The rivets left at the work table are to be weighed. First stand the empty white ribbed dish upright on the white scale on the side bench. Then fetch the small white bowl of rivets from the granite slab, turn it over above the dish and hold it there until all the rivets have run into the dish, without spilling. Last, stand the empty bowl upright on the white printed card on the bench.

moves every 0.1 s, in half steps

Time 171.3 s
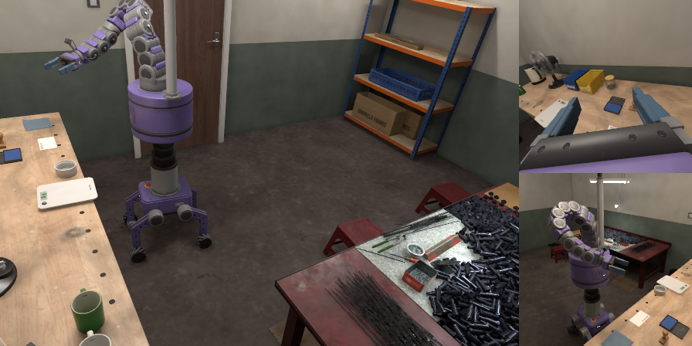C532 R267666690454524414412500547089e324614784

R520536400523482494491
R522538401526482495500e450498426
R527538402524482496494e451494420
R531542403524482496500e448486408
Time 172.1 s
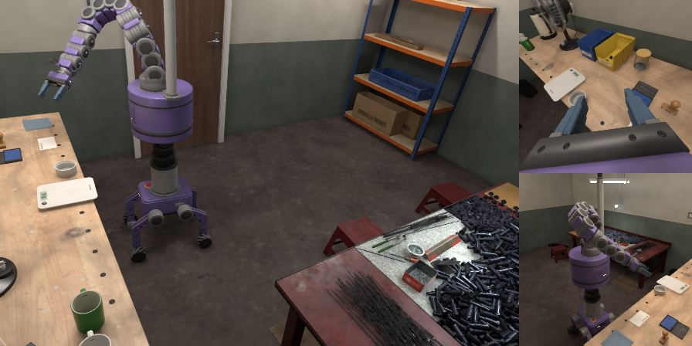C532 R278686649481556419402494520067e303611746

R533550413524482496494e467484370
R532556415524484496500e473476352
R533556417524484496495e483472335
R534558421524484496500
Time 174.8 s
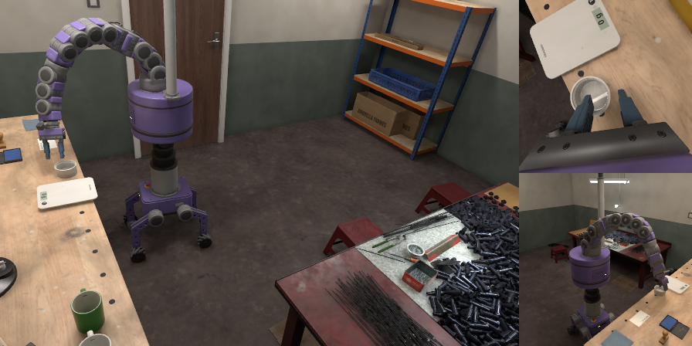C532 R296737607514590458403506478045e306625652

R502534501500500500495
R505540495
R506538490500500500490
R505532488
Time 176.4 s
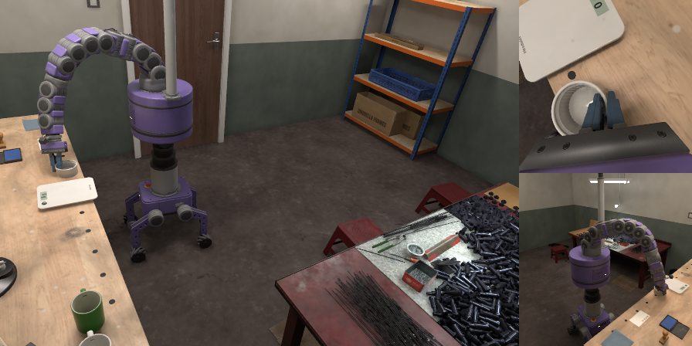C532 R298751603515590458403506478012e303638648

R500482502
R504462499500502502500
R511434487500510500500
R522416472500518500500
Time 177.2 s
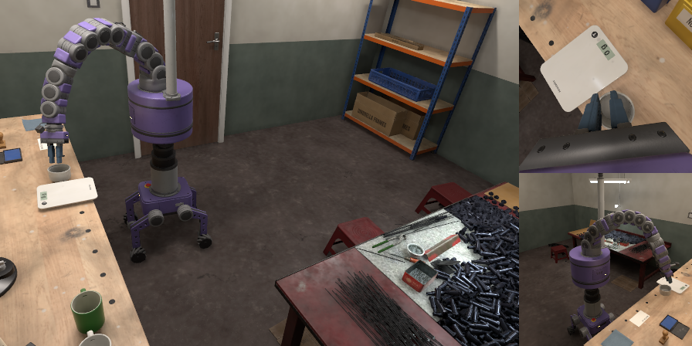C532 R307730587506590456400506498015e322621640

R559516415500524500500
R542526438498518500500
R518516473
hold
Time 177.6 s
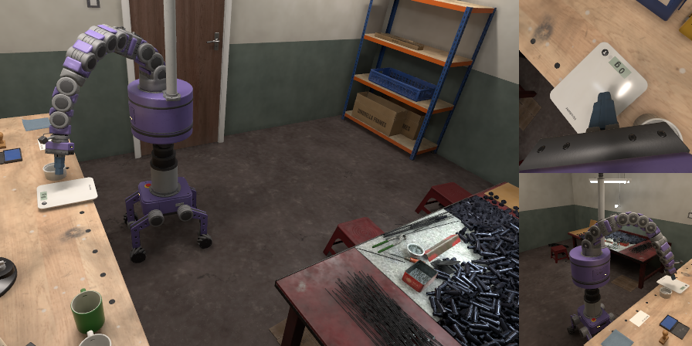C532 R315734573501590456401505510000e332627631

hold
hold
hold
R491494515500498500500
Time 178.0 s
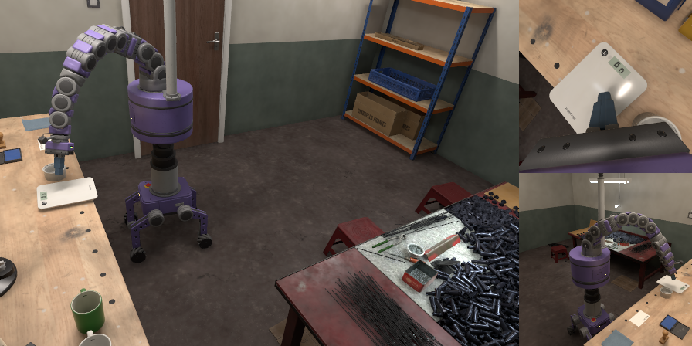C532 R315734573501590456401505510000e332627631

R478490528500496500510
R461488549500494500509
R448488565500494500522
R442486571500492500500
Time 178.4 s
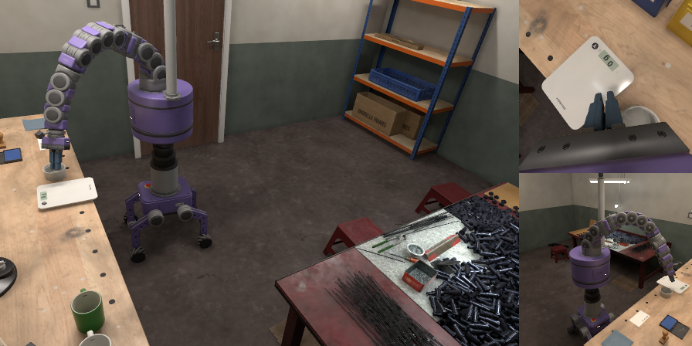C532 R308732582502590456400506506013e325624637

R439488569500490500523
R439494569500492500500
R441502567500492500516
R447518559500492500500
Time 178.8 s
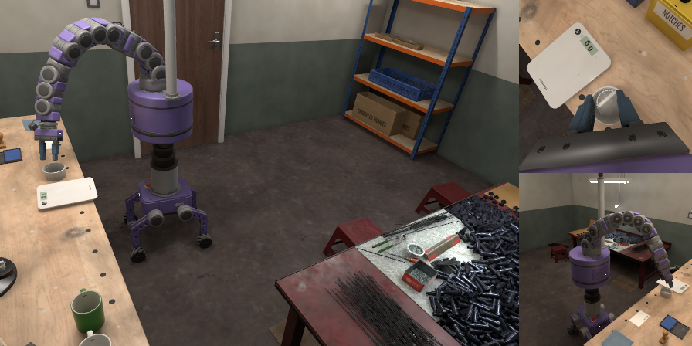C532 R294731596505590456400506499044e311622647

R456530546500492500500
R473532525
R492524508
R500510502500498502500
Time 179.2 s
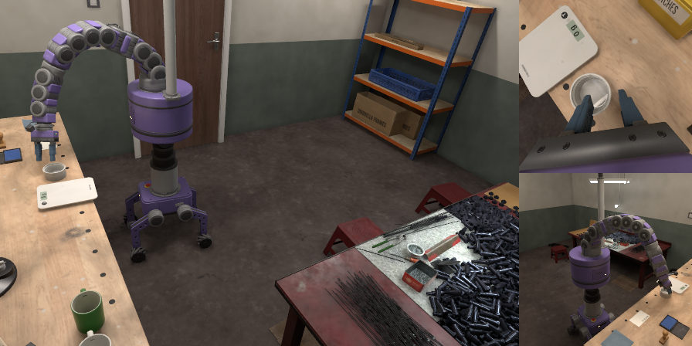C532 R288738602507590456400506496046e303628651

hold
R500496502500500500500
hold
hold
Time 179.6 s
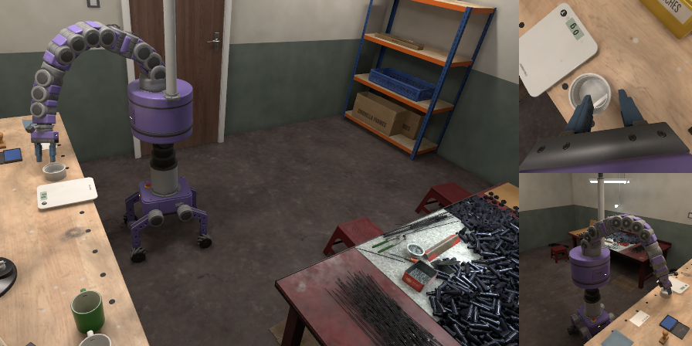C532 R288739602507590457400506495046e303628651

R501504498
R500516494500500500497
R499528490
R498534486498500500492
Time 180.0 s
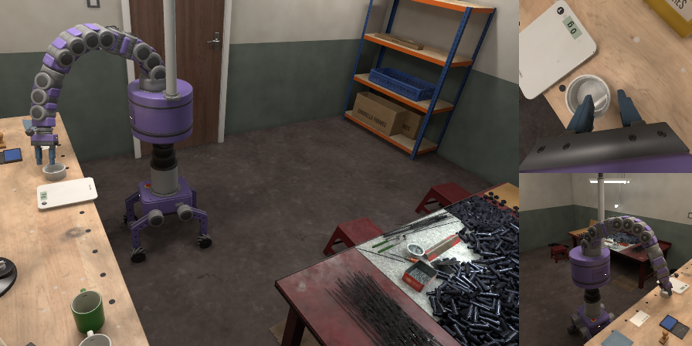C532 R288742600508590457400506495043e302632650

R503536487
R505534488498500500497
R504522491
R502512493
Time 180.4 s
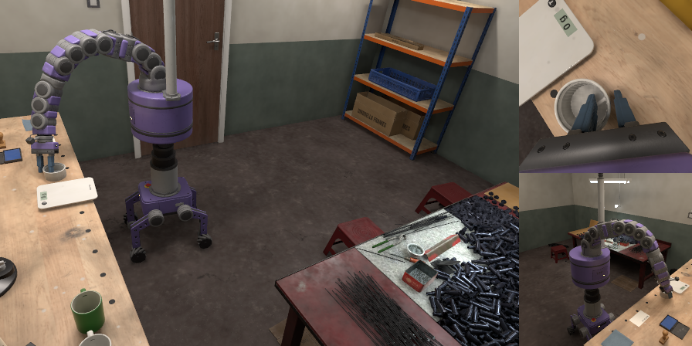C532 R288750597507590456400506495032e301640648

R501504498
hold
R501496504500500500468
hold
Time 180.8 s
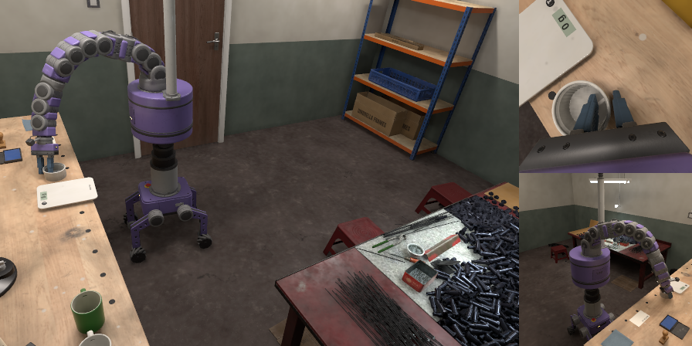C532 R288751596507589456400506495024e301641647

hold
hold
hold
hold
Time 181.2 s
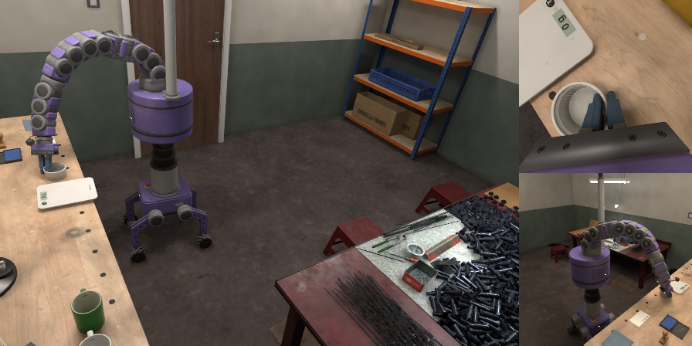C532 R288751596508590456400506495012e301641647

hold
hold
R502486501
R504468499500502502500
R513442493500504500500
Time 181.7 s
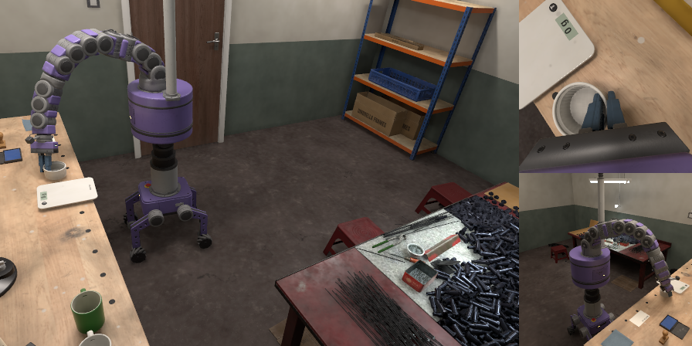C532 R288747596507590456400505496012e302638647

R523422484500508500500
R538420470500510500500
R551432458500510500500
R558450446500510500500
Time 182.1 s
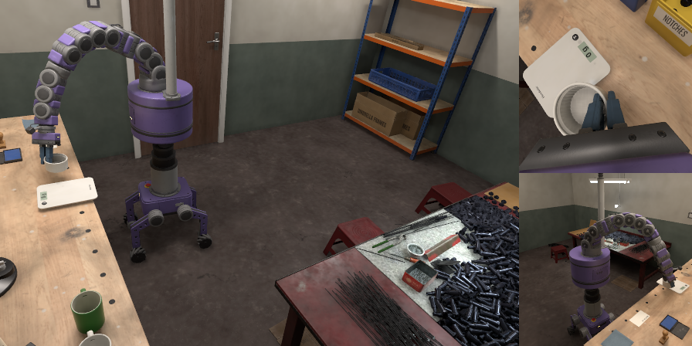C532 R297732588503590456400505503012e313625643

R564470442500512498500
R569488439498512499500
R567504439498512500500
R560526445500510500500
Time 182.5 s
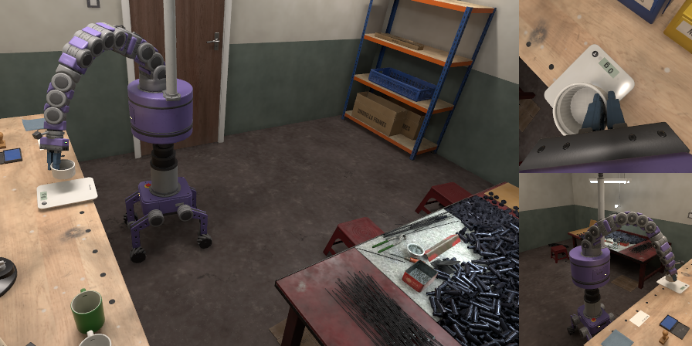C532 R311732574499590456401505512012e328624634

R552544454500510498500
R536550470498508499500
R518544483498506500500
R507532496
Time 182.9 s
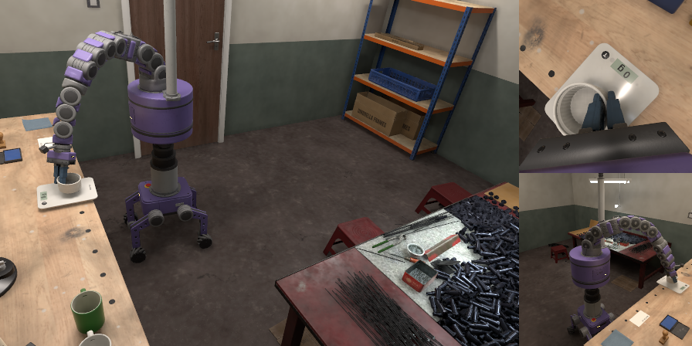C532 R317742567497590456402506517012e333634627

R503520503
hold
hold
hold
R501496506
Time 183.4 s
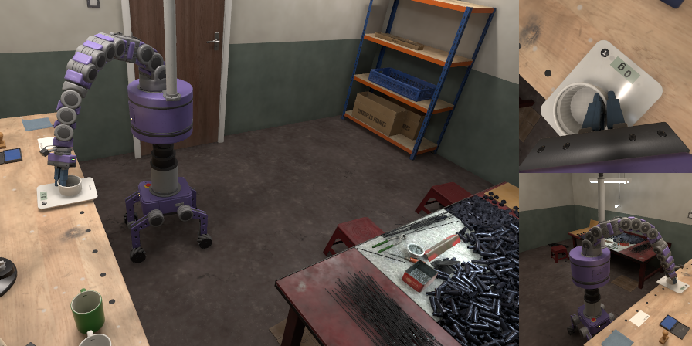C532 R317745567497590456402505517012e333637627

hold
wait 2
R504496507
hold
hold
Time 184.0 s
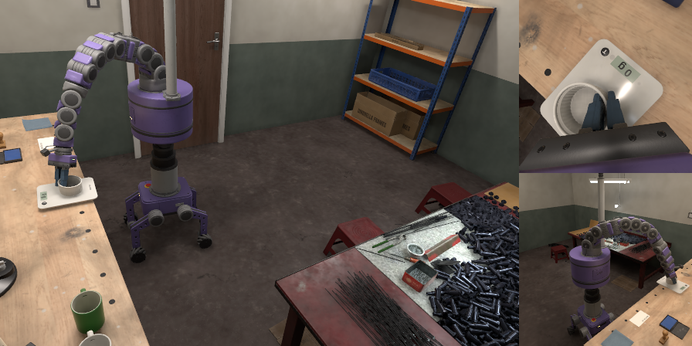C532 R317745568497590456402505517012e333637627

hold
R501498506
R501502506
R501506506
R501496506
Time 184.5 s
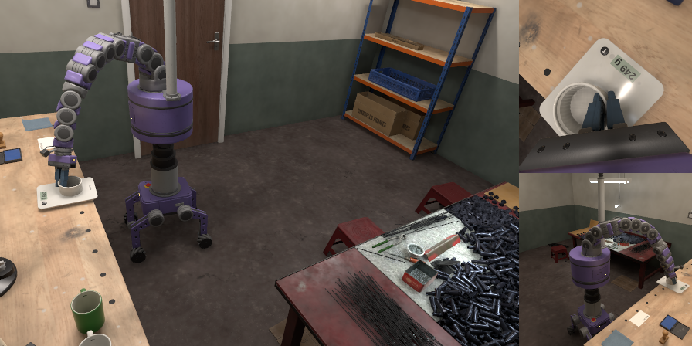C532 R317745568498590456402506517012e332638627

hold
hold
hold
R501494504
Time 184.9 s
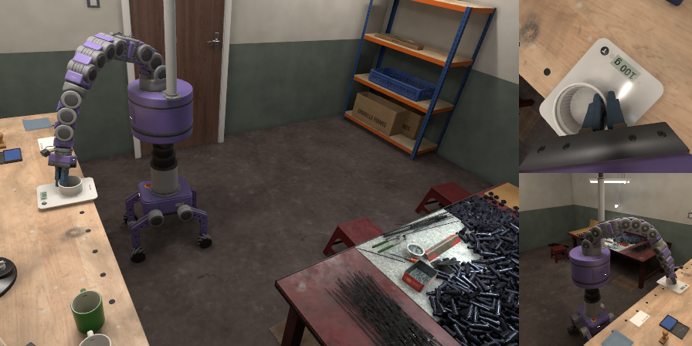C532 R317745568497590456402506517012e333638627

hold
R501496504498500500524
hold
hold
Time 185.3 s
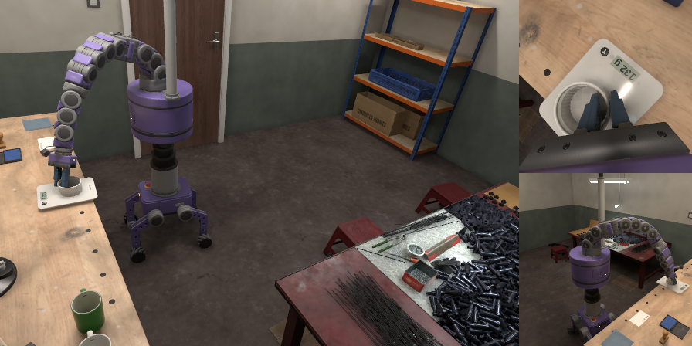C532 R317745568497589455402505517026e333638627

hold
R503496505
R502484508
R503470512
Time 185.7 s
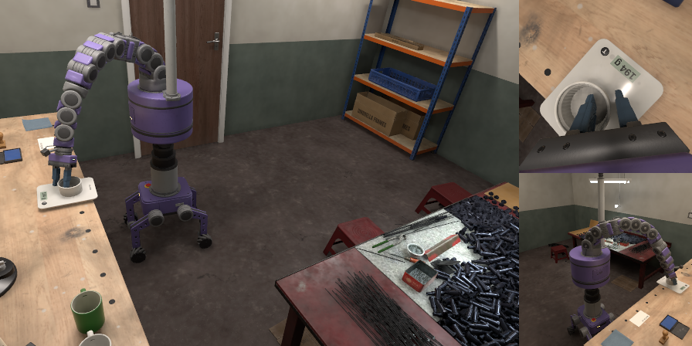C532 R317744568497589455402505517036e333637627

R507446521500496500500
R513428534500492500507
R518422547500486502500
R523424558503482503514
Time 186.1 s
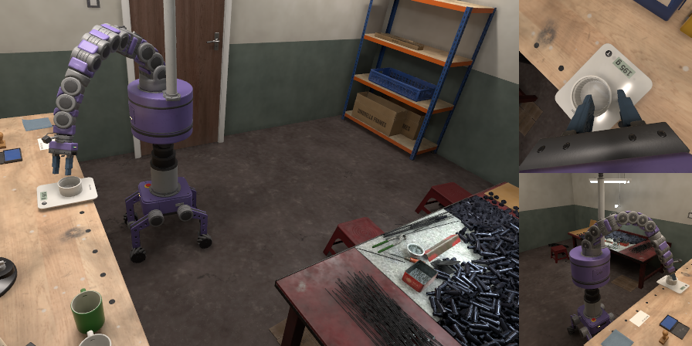C532 R319731574499589455401505512043e338624632

R532436570503480503500
R537446579502478501514
R540454583502478501500
R540464585502478501514
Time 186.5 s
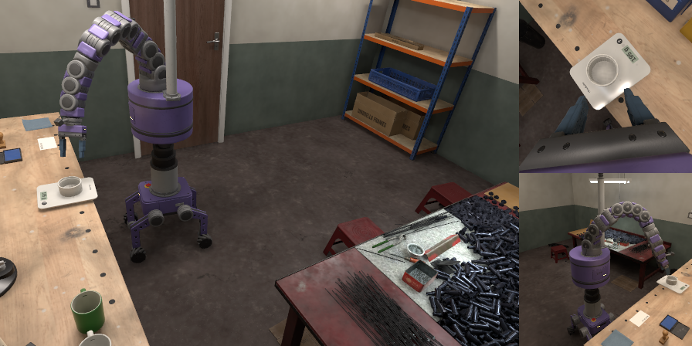C532 R326719589504590456400502497065e346610639

R543474586503478503500
R539478581503478503506
R533486564502484501500
R522492544502490500500
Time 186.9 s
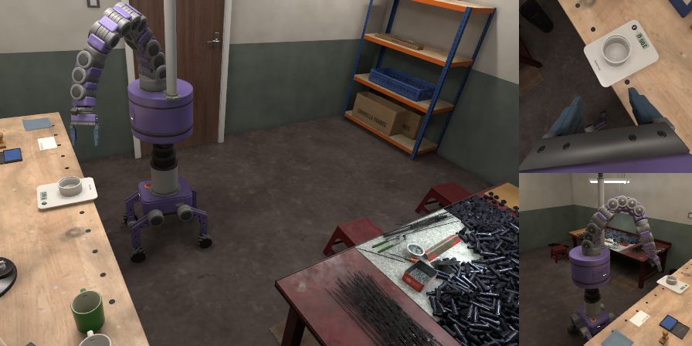C532 R334714605507590457401500483080e354604646

R514496521502494500500
hold
hold
hold
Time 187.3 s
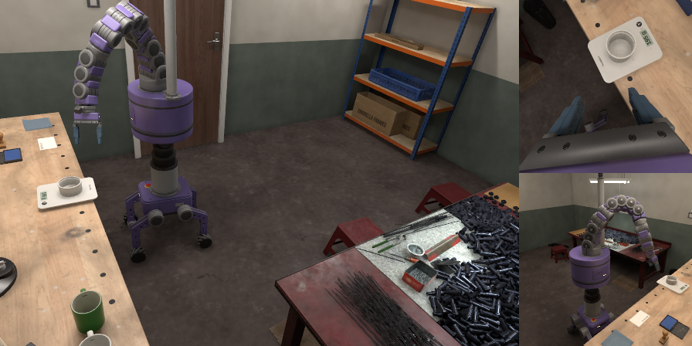C532 R335714607508590458402500480080e355603647

R501498504
hold
hold
R500498502
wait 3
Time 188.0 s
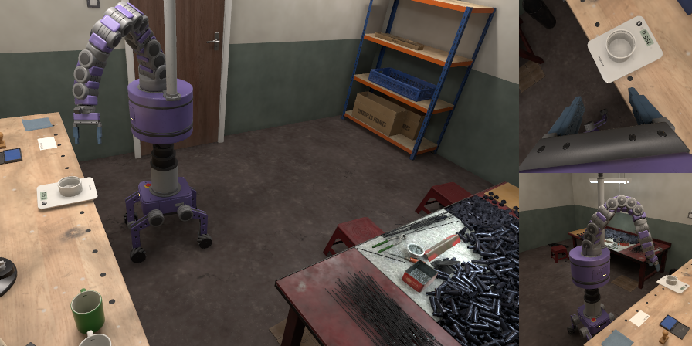C532 R335714607508590458402500480080e355604647

B500501501
B500504503
B499509507
B499514512
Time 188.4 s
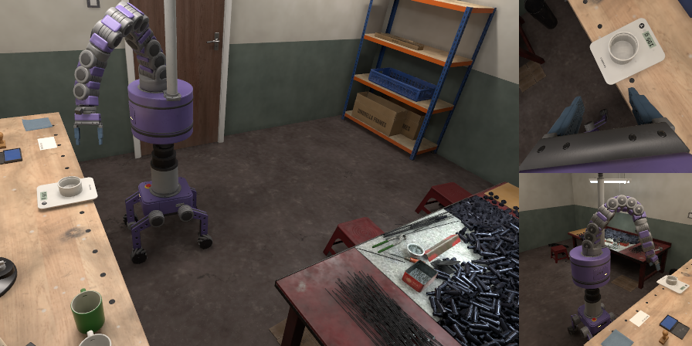C532 R338714605509590458402500479080e356604645

B498519517
B498524521
B497529525
B496533529
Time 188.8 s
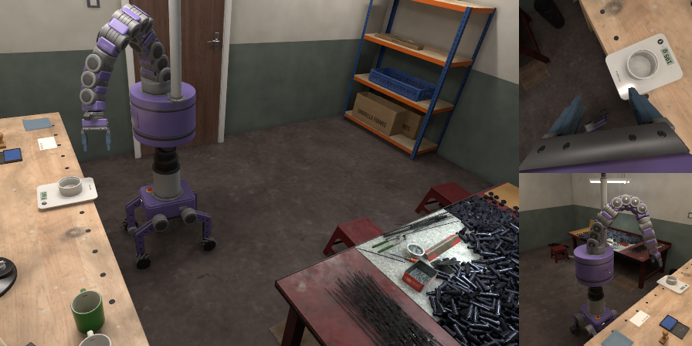C532 R352714592512590459404500472080e367604634

B496538532
B496542536
B495545540
B494549543
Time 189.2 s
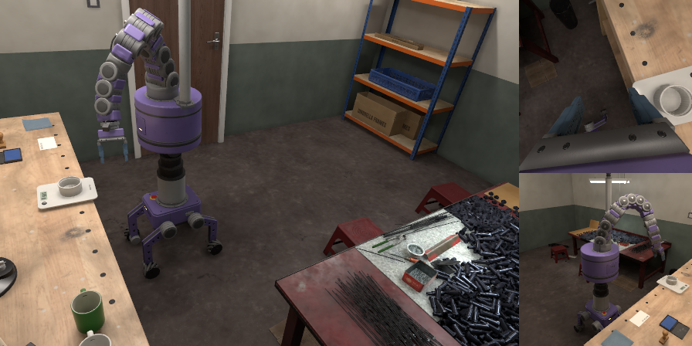C532 R377714573516590461408500462080e386604617

B493553546
B493557550
B492560552
B492563554
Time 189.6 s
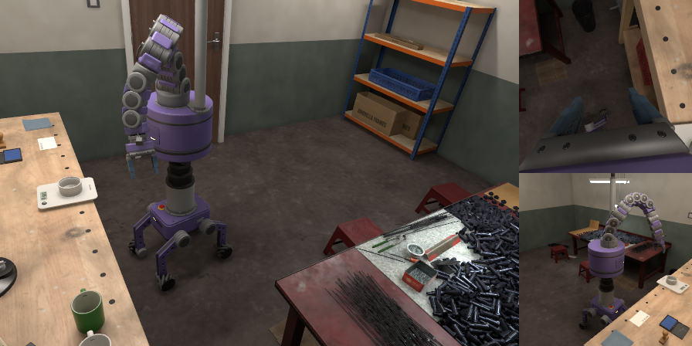C532 R415714552522590463414500448080e416604598

B491566557
B491568559
B491569561
B490571563
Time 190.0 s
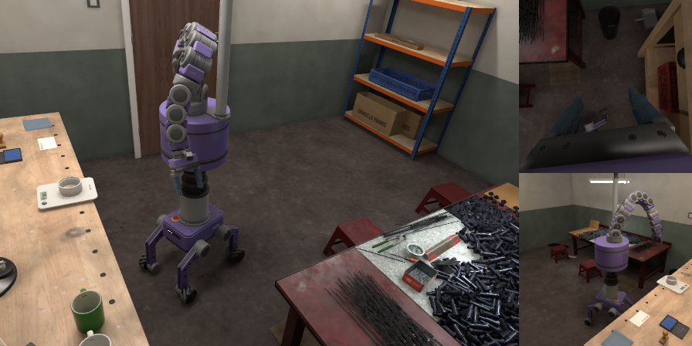C532 R463714534528591468425500434080e455604580

B490573564
B490574564
B490574564
B489574565
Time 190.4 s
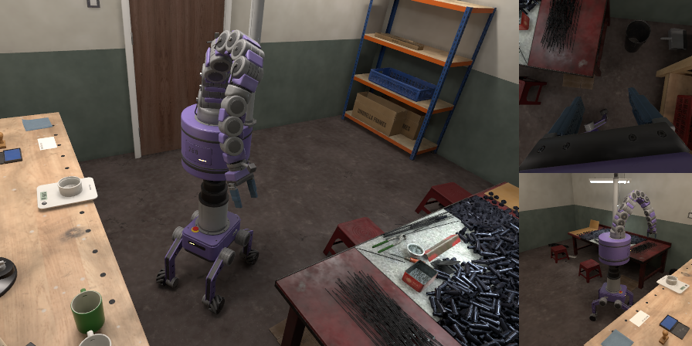C532 R517714525534591474439500421080e500604569

B489575566
B490574565
B490574564
B490573564
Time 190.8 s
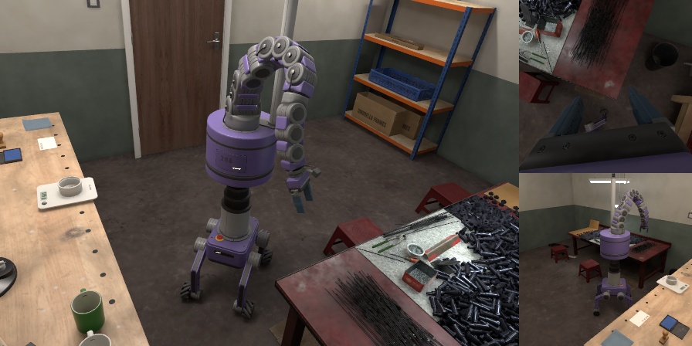C532 R573714527538591481456500410080e547604567

B490572562
B490570561
B491568559
B492565557
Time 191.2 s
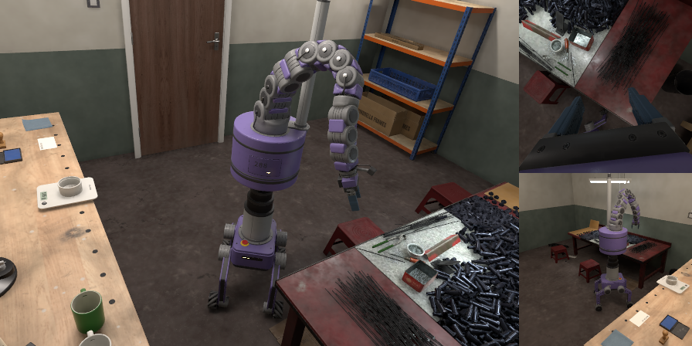C532 R623714539541591488473500404080e591603573

B492563555
B492560553
B492558551
B493555547
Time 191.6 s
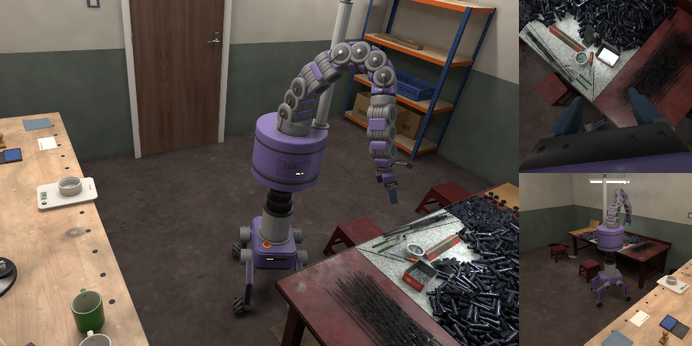C532 R664714556542591495488500401080e628603586

B494551544
B495547541
B495542537
R494496501 B496538533
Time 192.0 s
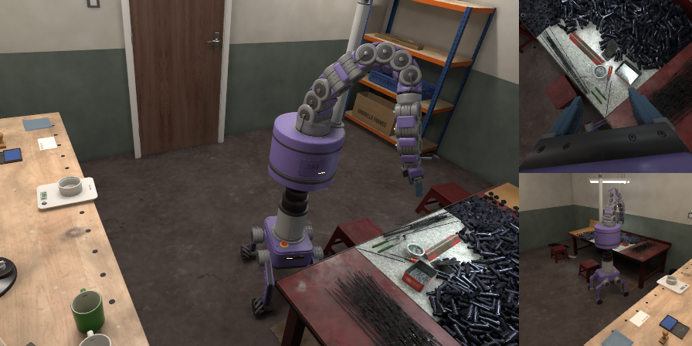C532 R694714574542591500500500400080e655603599

B496533529
B497529526
B497525522
B498520517
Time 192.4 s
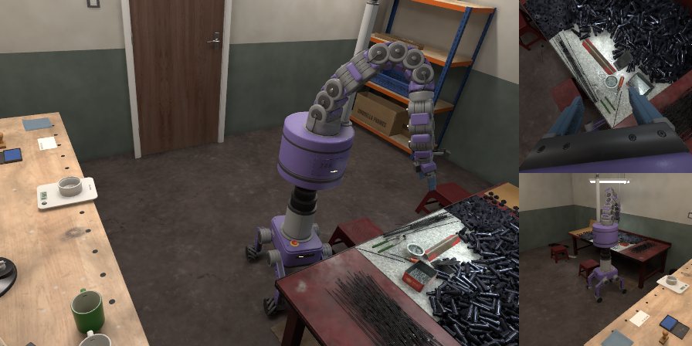C532 R710714586542591503508500400080e671603609

B499515513
B499510509
B500505504
hold
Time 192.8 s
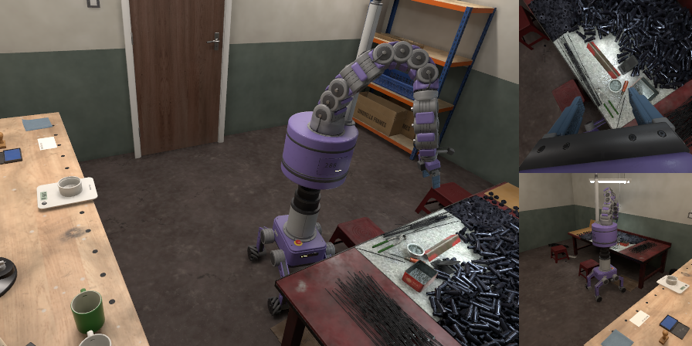C532 R715714590542591504510500400080e677603613

hold
hold
hold
hold
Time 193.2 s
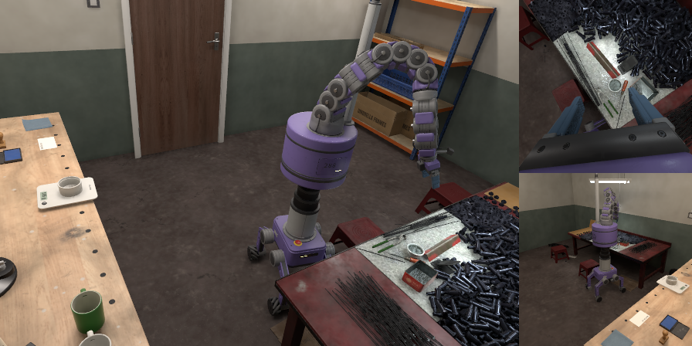C532 R715714589542590504510500400080e677603613

hold
R499508502e504512499
R498524500e504528499
R498540500e503544497
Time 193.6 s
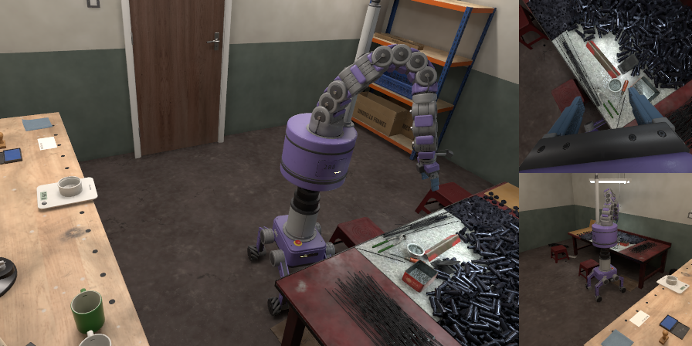C532 R715718589542591504510500400080e677606613

R498548500e505550497
R497542503e503546497
R499536502e500540500
R498536500e500542500
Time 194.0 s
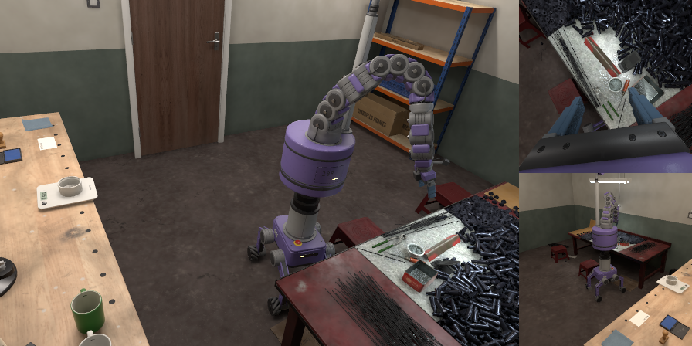C532 R715728590542591504510500400080e678616612

R498536500e500542502
R496528501e499536504
R497512503e499520504
hold
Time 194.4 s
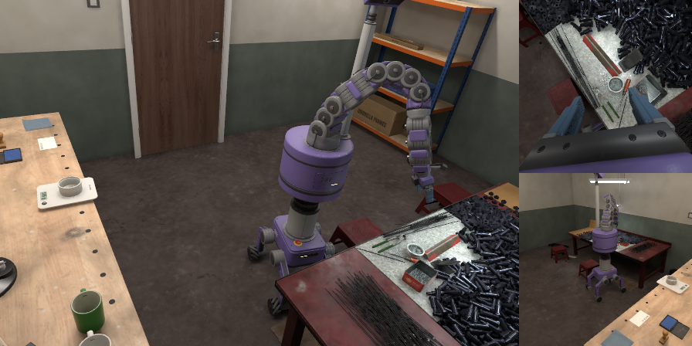C532 R715733590543590504510500400080e677623613

hold
hold
hold
R500512498500498500500
